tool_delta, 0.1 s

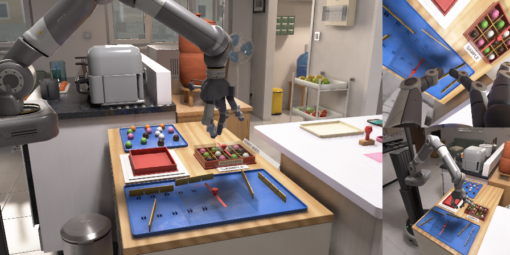R 79 341 1114, 2 100 5, 55 -5 83, 11, tips 0 -18 176, 30 122 159, 0 16 178, -30 122 159. Base. Camera 535, 0 29 96, 100 1 0

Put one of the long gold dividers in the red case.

R481508517498498518499t500500500i500503497m500500500r500503497
